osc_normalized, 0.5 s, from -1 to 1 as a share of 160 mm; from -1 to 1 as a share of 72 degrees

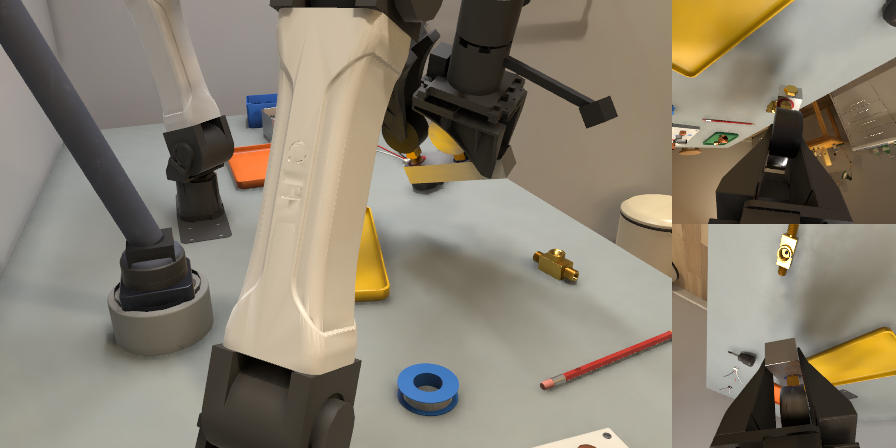R 384 22 127, 4 39 -92, -74 -61 -29, 32. L 305 99 156, 55 -30 -78, 75 59 30, 26. Camera 39 -570 351, 23 88 -41, 96 -27 -4

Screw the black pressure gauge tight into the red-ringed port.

[-0.010, 0.005, -0.001, 0.007, 0.011, -0.008, 0.42, -0.004, 0.002, 0.008, 0.309, -0.003, -0.775, 0.56]
